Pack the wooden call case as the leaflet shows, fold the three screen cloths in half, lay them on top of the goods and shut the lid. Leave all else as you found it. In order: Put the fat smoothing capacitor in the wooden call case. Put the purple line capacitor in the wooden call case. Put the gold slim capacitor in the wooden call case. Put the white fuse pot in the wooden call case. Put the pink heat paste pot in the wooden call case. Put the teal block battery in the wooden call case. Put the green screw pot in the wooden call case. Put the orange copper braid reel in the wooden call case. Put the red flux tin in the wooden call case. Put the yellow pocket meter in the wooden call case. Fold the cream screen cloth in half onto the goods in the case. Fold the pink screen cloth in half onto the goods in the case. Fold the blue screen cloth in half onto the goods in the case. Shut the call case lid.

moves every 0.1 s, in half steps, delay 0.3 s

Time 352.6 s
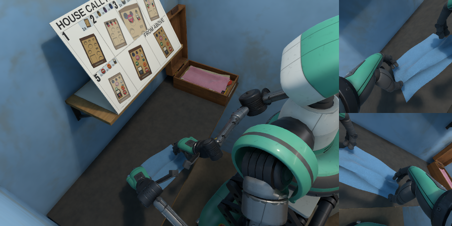C549 R506716373488599503437490577045t515517624i524576625m506576625r490540566l479539559e585679417 L468716346500599513556511418045t515483624i524424625m507423625r490460566l478461560e542680264

R457502548504490505500t500503500i500498500m500498500 L460506540504490505500t500496500i500502500m500502500
R459506547504490505500t500500501i500499500m500501500 L460510540504490505500t501491499i500505500m500505499r500499498l500500498
R463512541504490505500t500499500m500501500 L463514537504490505500t500498500i500501500m500501500r499500500l499500500
R467516535503490503500t500499500i500501500m500501500 L468516532504490505500t500502500i500499500r500500501l500500501
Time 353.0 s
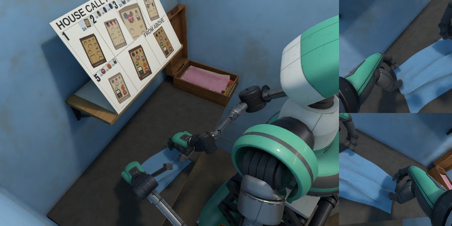C549 R500714380485599505433486573037t515521624i524573625m506573625r490540566l479539559e584677421 L461715352498599515561513422039t515480624i523426625m506425625r490460566l479461559e536682268

R473520530503492503500 L475520528503492503500l500500501
R479522524e499494507 L480520521
R486522514503498501500 L486520512501498502500
R492520507501498502500 L491518506502498504500
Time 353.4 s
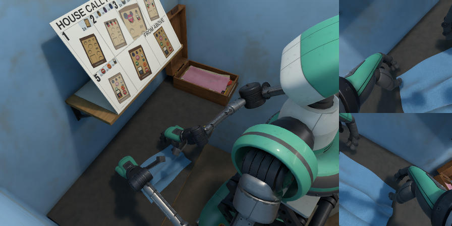C549 R492716388483598506429483568037t515521625i524572625m506573625r490540566l479539559e585675424 L454717359494598517565517426032t516475624i524429625m506428625r490460565l478461559e531685275

R496514502 L499514503
R500510500 L503508501
L502504499
L500504500
